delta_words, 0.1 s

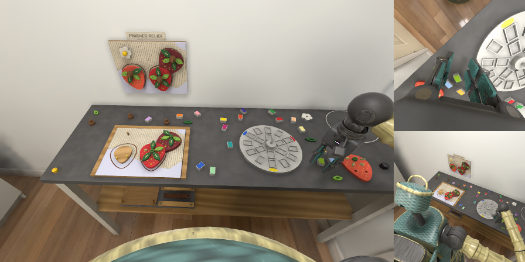R 435 523 359, -1 100 1, -53 -1 85, 35. Base. Head -8 46. Camera 612, 0 72 70, 100 0 0

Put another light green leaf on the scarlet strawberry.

R right 59 down 8 near 9 cw 17 B500500500
